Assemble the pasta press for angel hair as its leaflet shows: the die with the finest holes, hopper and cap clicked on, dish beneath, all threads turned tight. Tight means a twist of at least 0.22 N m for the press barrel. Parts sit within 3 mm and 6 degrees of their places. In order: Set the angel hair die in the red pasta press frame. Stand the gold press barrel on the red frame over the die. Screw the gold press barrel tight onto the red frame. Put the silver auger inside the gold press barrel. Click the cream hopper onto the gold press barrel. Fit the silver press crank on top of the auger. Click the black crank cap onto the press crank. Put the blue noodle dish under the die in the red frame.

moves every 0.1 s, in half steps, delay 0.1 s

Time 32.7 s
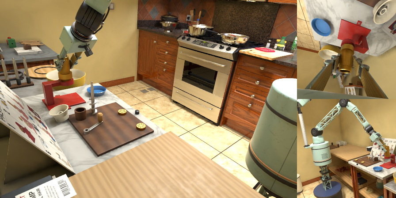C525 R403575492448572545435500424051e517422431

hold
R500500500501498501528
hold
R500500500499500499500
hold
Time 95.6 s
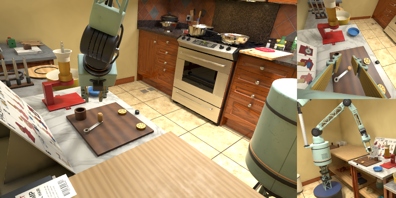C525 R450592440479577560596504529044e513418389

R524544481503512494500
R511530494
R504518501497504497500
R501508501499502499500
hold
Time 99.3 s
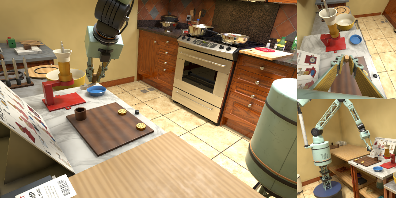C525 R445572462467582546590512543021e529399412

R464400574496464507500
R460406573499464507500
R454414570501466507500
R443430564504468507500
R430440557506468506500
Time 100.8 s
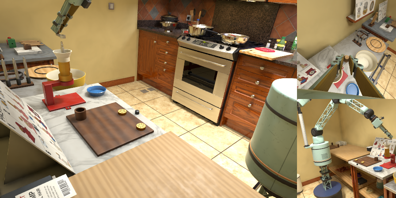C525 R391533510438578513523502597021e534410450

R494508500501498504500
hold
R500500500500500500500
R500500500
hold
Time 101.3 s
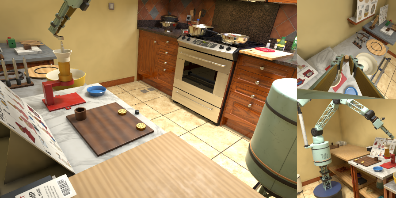C525 R389534511436576513521500598021e533411451

hold
hold
R500506500
R500510500
R500518500500498500500
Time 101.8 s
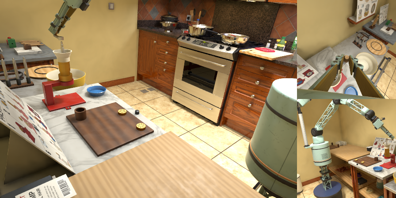C525 R389535511437576513521500598021e533412451

R501520499
R500522500
R500522500
R500522500
R500518500
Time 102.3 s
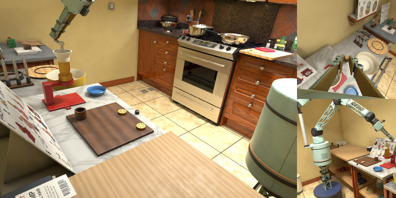C525 R389541511437576513520500598021e531414452

R500514500
R501508499
R501504499
R500502500501500499500
hold
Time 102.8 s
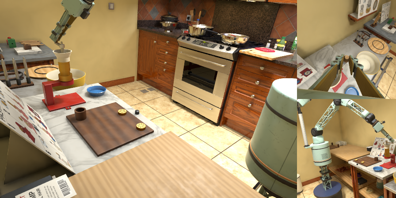C525 R389544510437577513520500598021e530416452

hold
hold
R500502500500500500520
R500500500
hold
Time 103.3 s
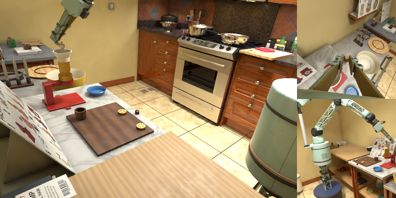C525 R389544511438577512520500598024e530416452

hold
hold
hold
R507490499
R521482498
R554478494499506499500
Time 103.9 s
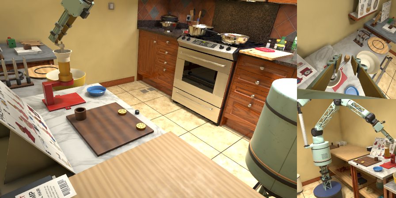C525 R390543510438577513520500598042e530415452

R586488489497514497500
R607514488494522494500
R613546490493528493500
R610564490494532492500
R612566489496534493500
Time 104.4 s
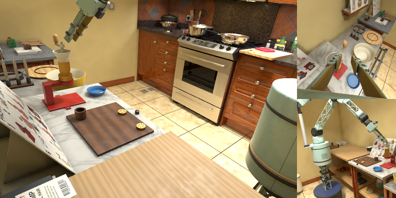C525 R412544508441578519535503594042e541401448

R610566488497534494500
R613574490499532496500
R623580489500532497500
R626580483501534499500
R617576472503534497500
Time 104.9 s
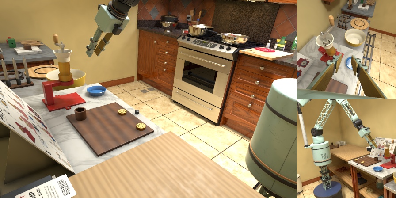C525 R440560504450580534562505578042e543397443

R609574461506532497500
R601574448506528497500
R594572438506526497500
R590568434507522499500
R587568431507518499500
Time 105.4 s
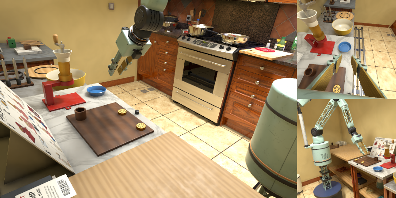C525 R468579491459577548580506560042e535401437

R586568430506514497500
R584570428507510496500
R577568436506508494500
R565562446504506496500
R543554464503504494500
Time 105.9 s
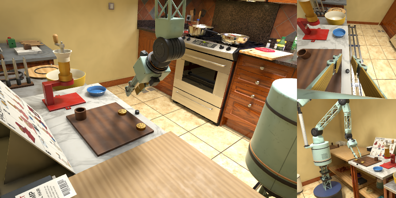C525 R490597472464574556586503551042e519416425

R524546481501504496500
R511534494
R503522500
hold
hold
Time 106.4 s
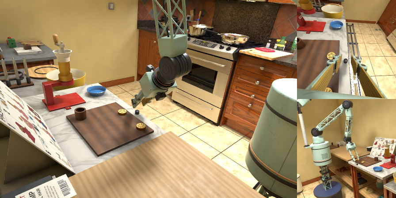C525 R497608467467574558587500549042e510428421

hold
hold
hold
R497508503
R496518504
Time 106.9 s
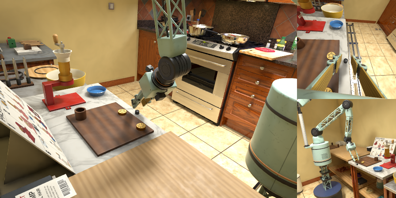C525 R497608467467574558587500549042e510428421

R494528509
R493534510
R493532510
R494528509500500500494
R496518507
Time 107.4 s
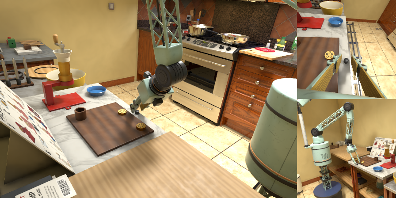C525 R495616469467574558587500549042e507436424

R497512503
R500506500
hold
hold
R500500500500500500473
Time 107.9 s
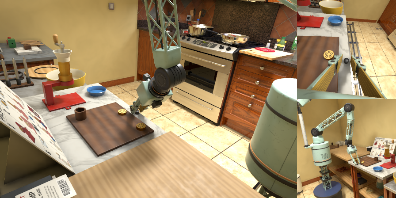C525 R495618470467574558587500549036e505439425

hold
hold
hold
hold
hold
R500488500
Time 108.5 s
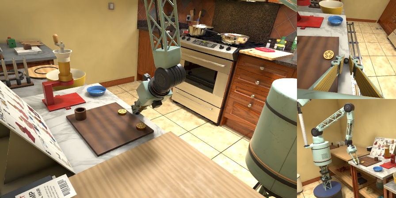C525 R495618470467574558587500549020e505439425

R497470500
R482442504504498499500
R462416510507498499500
R438404515510498496500
R422406519513496493500
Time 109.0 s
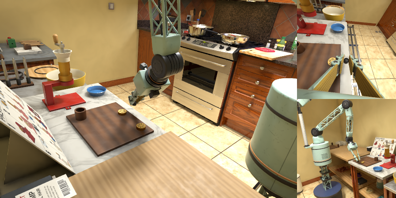C525 R489604472467573560586498551020e511427423

R413410521513496493500
R411412519511498494500
R411412519507496493500
R411414519503496491500
R411412522499494496500
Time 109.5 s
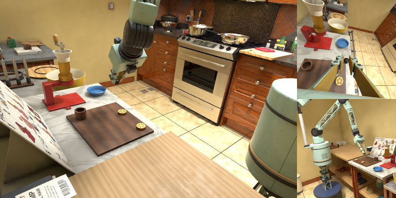C525 R465579478471571565584486553020e523408416

R408416522494492497500
R407420524493488499500
R403424522492486500500
R398428524490484504500
R396432526490482507500
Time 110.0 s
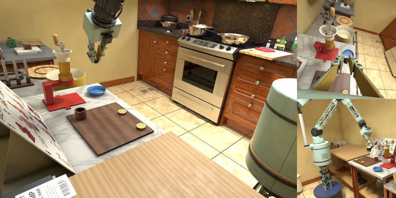C525 R439557484470576558579486560020e532398417

R394432528493480510500
R394434528494480511500
R401440526496482513500
R411448525499484516500
R432464520500488514500
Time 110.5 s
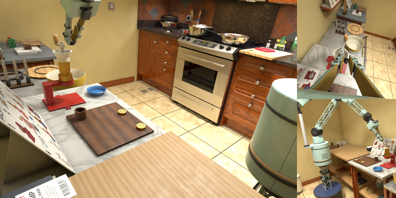C525 R412540491458578546569495572020e534398424

R451480516500490511500
R468496510
R483506506501496504500
R494508503
hold
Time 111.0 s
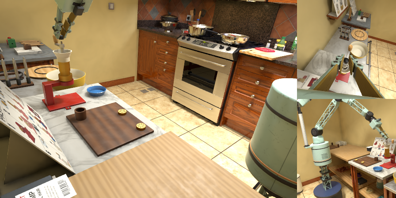C525 R401537494450575544565499576020e532401427

hold
hold
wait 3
R500504500
R499510501499500499500
R499514501
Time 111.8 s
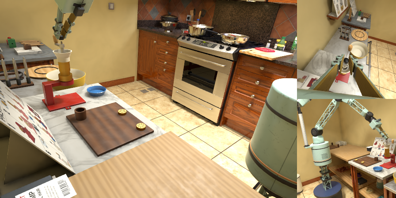C525 R401537494450575544565499576020e532401427

R500516500
R500516500
R500516500
R501512501
R501506501499500501500
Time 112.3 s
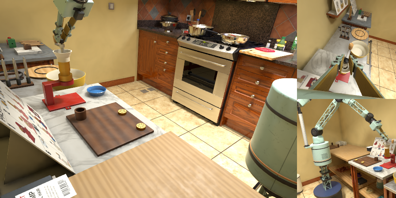C525 R401541494450575543565499576020e530403428

hold
R500502500
hold
hold
R500506500
R500508500
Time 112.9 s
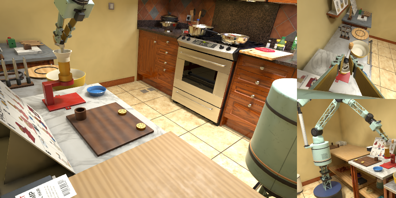C525 R401542494450575543565500576020e530404428

R500512500
R500514500
hold
hold
hold
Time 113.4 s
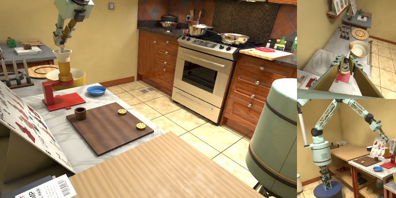C525 R401542494449575543565500576020e530404428

R501506501499500499519
R501502501
R500500500
hold
hold
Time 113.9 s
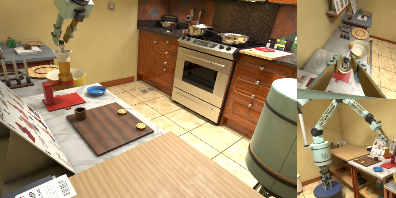C525 R401542494450575543565500576039e530404429

hold
R506492497
R517484491
R542482485501502499500
R569492487503504494521
R585524499503506491500
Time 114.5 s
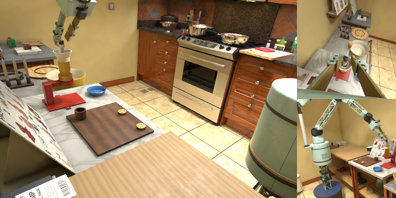C525 R406540492450575543565500576039e533400427

R591558513503508489540
R588582525504510490540
R581586529506512491540
R567594538506512494540
R549600542506510497540
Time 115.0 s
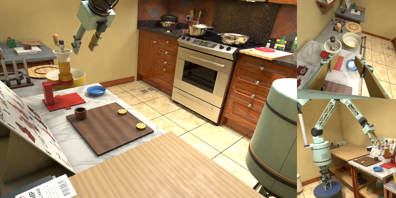C525 R429554495458576549570493571080e535399429

R532606545503508500540
R517606548503508503500
R510608552501506507500
R505606549500504511500
R503596545499504510500
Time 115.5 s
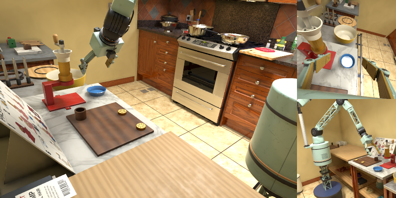C525 R437583508461574554575492565134e524417440

R499586538497502509500
R497566528497502509500
R497548520
R496528510499500504500
R494516506
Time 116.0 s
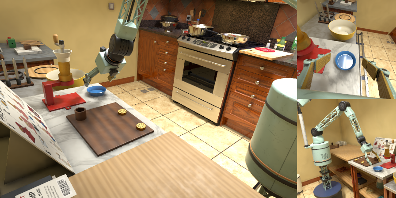C525 R437604517457572554578499563134e517435451

R497506503
hold
hold
hold
hold
R497508503
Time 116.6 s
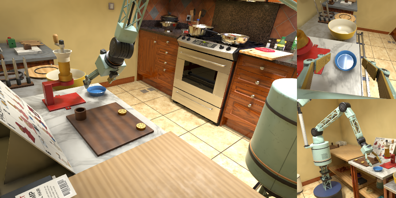C525 R436606518456572554578500563134e516437452

R494520506
R492532511
R490538513
R490538513
R493534510500498500494
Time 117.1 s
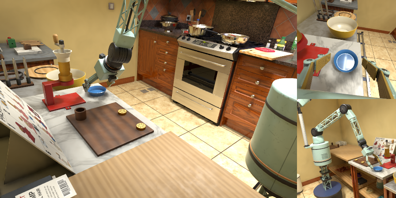C525 R434613521457572554578500563134e514443454

R494522506
R496512504
hold
hold
hold
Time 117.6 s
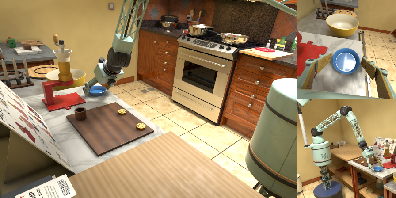C525 R433618522456572553577500564128e512449456

R500500500500500500469
hold
hold
hold
hold
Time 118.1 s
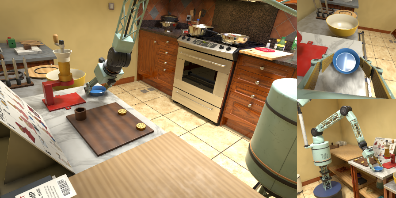C525 R433618522456572553577500564110e512448456

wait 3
R500490500
R499476496500498500500
R491462475500488500500
R483456455500476500500
R477468444500466500500
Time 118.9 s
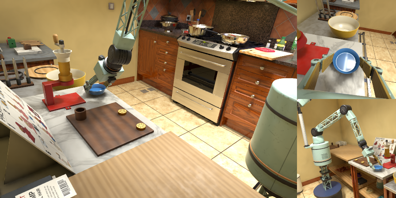C525 R433613520454572552574500567109e514444455

R475488439497460500500
R475502439496456501500
R475504442496456501500
R468506444494456500500
R461508442494454500500
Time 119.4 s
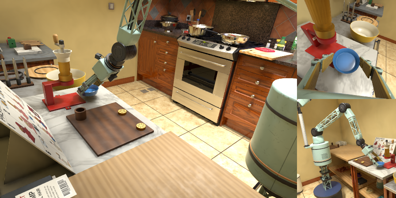C525 R426609504439572534547498588109e516439455

R444508451496460501500
R425510463497470503500
R422510480500482503500
R436506496
R456502505
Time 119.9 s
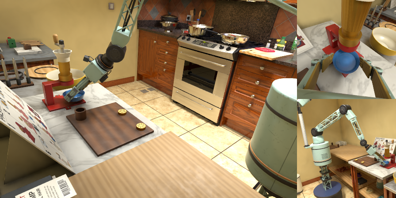C525 R409612493433573514519499598109e514446457

R475502506
R489500503
hold
hold
R500500500
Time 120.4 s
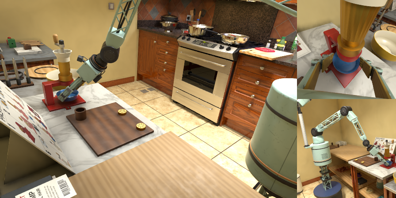C525 R402613494432572513518499598109e512449457

hold
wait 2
R499502501
R499506501499500501500
R500510500
R500512500
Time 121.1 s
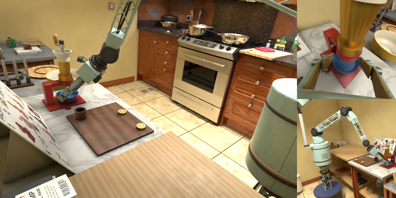C525 R402614494432572513519500598109e512450457

R500510500
R501506501
hold
R501502499499500499500
hold
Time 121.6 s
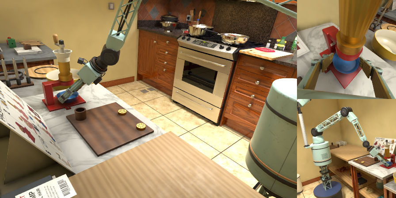C525 R402615494432572513518500598109e512452457

hold
hold
R500502500499500499516
R500502500
hold
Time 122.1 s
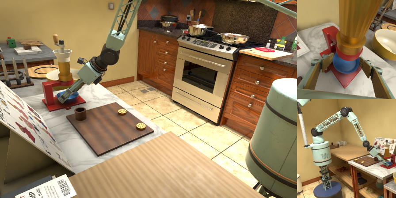C525 R402615494432572513518500598111e512452457

hold
hold
R506492500
R514484497
R534468494
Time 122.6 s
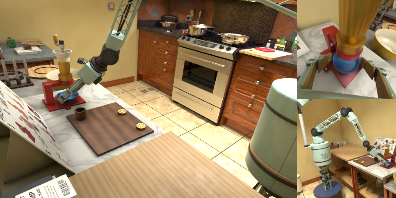C525 R402615494432572513518500598126e512451457

R552456492
R573446488
R583448486
R583454486
R573462488499498499500
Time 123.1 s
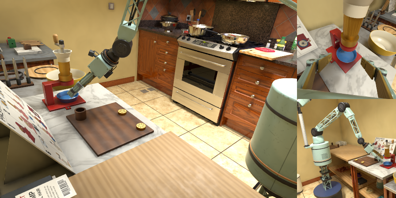C525 R418603491431572513519500598126e520435457

R558474490
R544482492
R527488495
R514492497
R507498499
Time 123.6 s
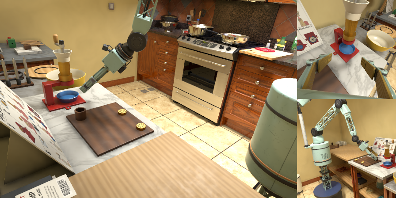C525 R433596489431571513518500598126e527425457

hold
hold
hold
hold
hold
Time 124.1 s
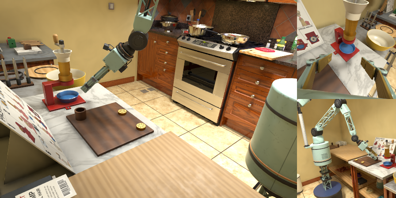C525 R434595488432572512518500598126e527424458

hold
hold
hold
hold
hold
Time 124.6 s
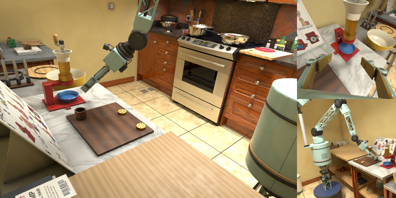C525 R434595488432572512518500598126e527424458

hold
hold
hold
hold
hold
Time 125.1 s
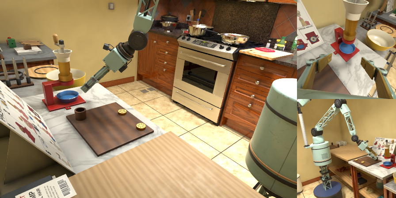C525 R434595488432572512518500598126e527424458

done
